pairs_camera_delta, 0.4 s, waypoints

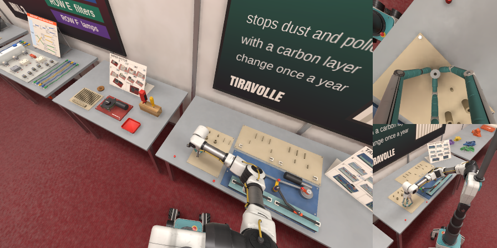R 92 217 1260, 0 55 83, 21 -82 54, 25, tips 0 -19 200, 17 10 200, -16 9 200. Base. Camera 1180, 0 -55 -83

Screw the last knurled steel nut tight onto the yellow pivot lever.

position x=-1 y=+0 z=+0 rotation rx=+0.2 ry=+0.4 rz=+0.4 grip=-18 thumb thumb_x=+0 thumb_y=+12 thumb_z=-4 index index_x=-14 index_y=-8 index_z=-5 middle middle_x=+14 middle_y=-8 middle_z=-6 | base forward=+0 left=+0 turn_left=+0.0
